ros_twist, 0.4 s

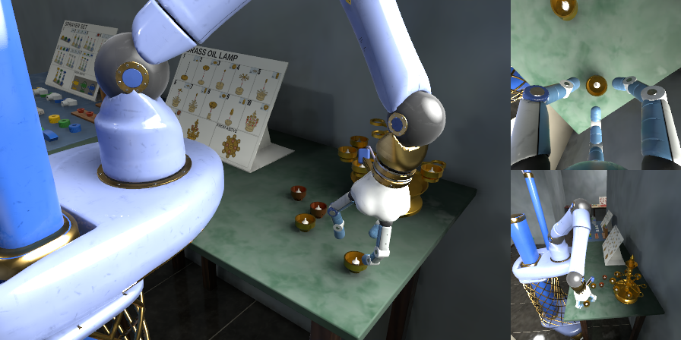R 237 -334 68, 12 26 -96, 29 -93 -21, 56, tips 0 -36 146, 31 18 146, -31 18 146. Base. Camera -351 -556 500, 71 55 -44, 61 -79 0

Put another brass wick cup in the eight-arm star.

twist: {linear: {x: -0.002, y: 0.005, z: -0.067}, angular: {x: 0.00, y: 0.00, z: 0.00}}
gripper: {position: 0.056}
thumb: {thumb_x: 0.000, thumb_y: 0.000, thumb_z: 0.000}
index: {index_x: 0.000, index_y: 0.000, index_z: 0.000}
middle: {middle_x: 0.000, middle_y: 0.000, middle_z: 0.000}
cmd_vel: {linear: {x: 0.000, y: 0.000}, angular: {z: 0.000}}
